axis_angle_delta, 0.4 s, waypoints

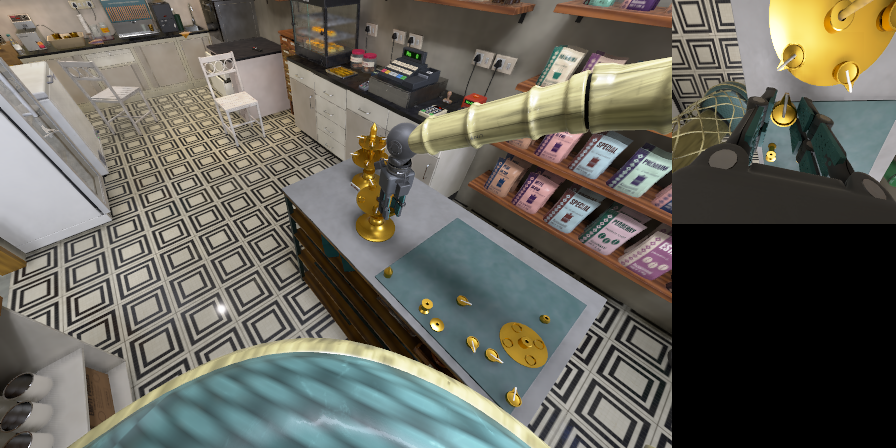R 710 93 1088, 0 -1 -100, 67 -75 0, 30. Base. Camera 123 30 1643, 62 26 -74, 39 -92 0

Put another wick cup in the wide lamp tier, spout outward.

position: 5.0 7.9 1.3; rotation: 0.00 0.00 1.00 40.3; gripper: 2.5
base: 0.0 0.0 0.0
